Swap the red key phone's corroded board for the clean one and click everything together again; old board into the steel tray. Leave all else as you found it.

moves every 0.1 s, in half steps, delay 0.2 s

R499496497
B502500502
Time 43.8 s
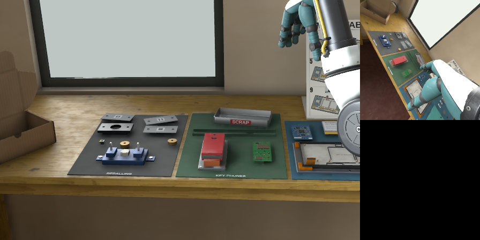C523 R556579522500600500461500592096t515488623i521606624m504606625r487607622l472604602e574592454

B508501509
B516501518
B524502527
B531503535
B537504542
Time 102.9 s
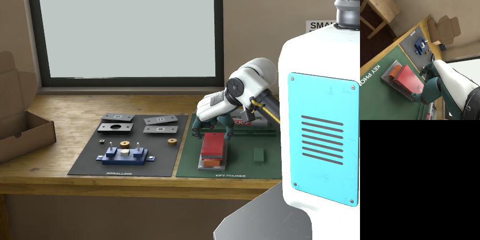C523 R512645565503591542401498511027t515517624i515575626m506543574r490540566l478539560e580635490

Rt500509500i500494500
Rt500503500i500494500
Rt500504500
Rt500503499i500495499
Rt500502500i500499500
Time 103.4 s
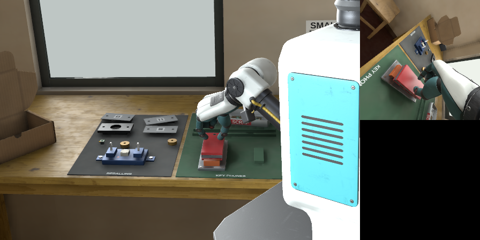C523 R512646565503591542401498511010t515529624i515564626m506543574r490540566l478539560e580635489

hold
R501500498i500501500
R501506498
R501512498500508500500
R500512496501522503500
R498516495501524503500
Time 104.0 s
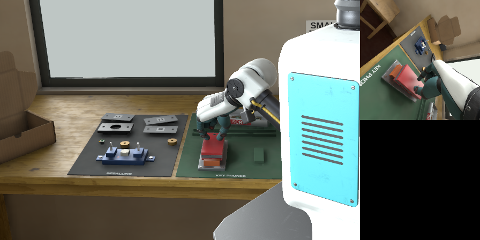C523 R513647565503591542401498511007t515531624i515562625m506543574r490540566l478539560e580635489

R500520496501516503500t502500500
R502526496499506502500
R503530497t505501500
R503532497t506501501
R503532497496500498500t507500501
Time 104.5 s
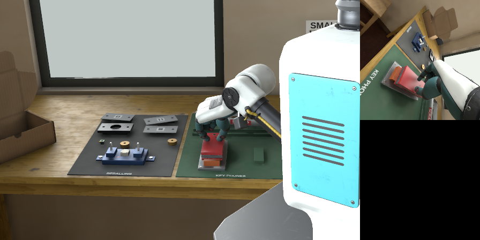C523 R512647565505590544403494523006t511531624i515562625m506543574r490540566l478539560e578637485

Rt508500501
R501532498t509500501
Rt510499501
Rt511499501
R500522500493500497500t512499501
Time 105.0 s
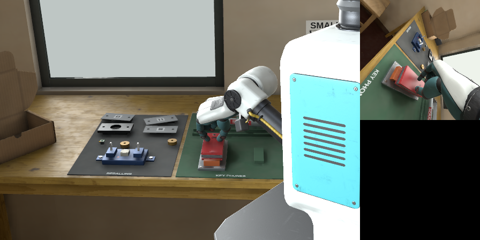C523 R513647565504589545403493523006t511532624i515562625m506543574r490540566l478539560e579637484

R500512500494500495500t513499501
R497504501494500495500
R498496499496500494500t514493500i500506500
R500482496497498497500t514478499i500520500
R502470490497494497500t512470498i500523500
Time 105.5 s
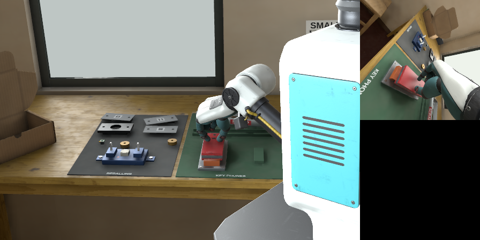C523 R513647565506590543403496523006t513532624i515562625m506543574r490540566l478539560e578637485

R505454489498492499500t506471498i500516500
R507444490500490500500t493491500
R507440490501488498500t491503501i500501500
R507442490499488497500t492507501
R507448490499490497500
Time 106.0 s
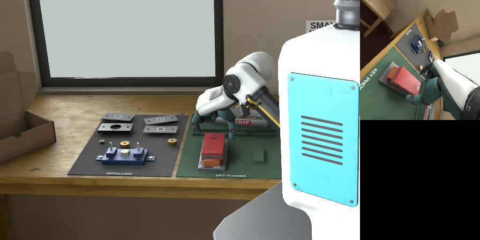C523 R514639564506591542402498518048t522502624i515586626m506543574r490540566l478539560e578634491

R506460492498492499500t497502500
R502476495
R500488496500498500500
hold
Rt500501500
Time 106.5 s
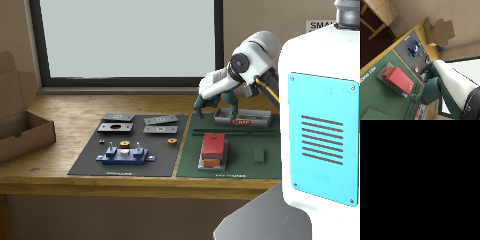C523 R515630563504591542401500511042t515507624i515586626m506543574r490540566l478539560e579631495

hold
hold
hold
hold
R501496498
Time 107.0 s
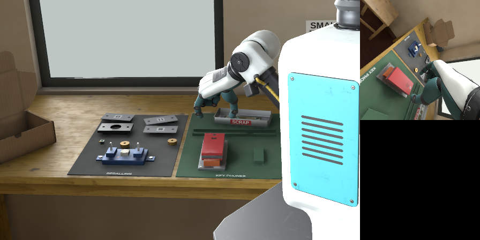C523 R515630563504591542401500511041t515508624i515586626m506543574r490540566l478539560e579631495

hold
hold
hold
hold
hold
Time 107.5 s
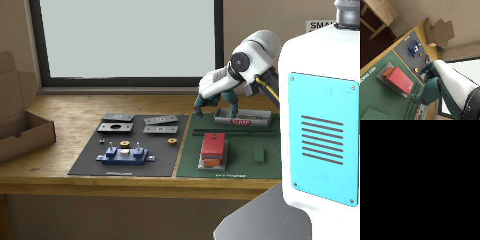C523 R515630563504591542401500511041t515508624i515586626m506543574r490540566l478539560e579631495

done
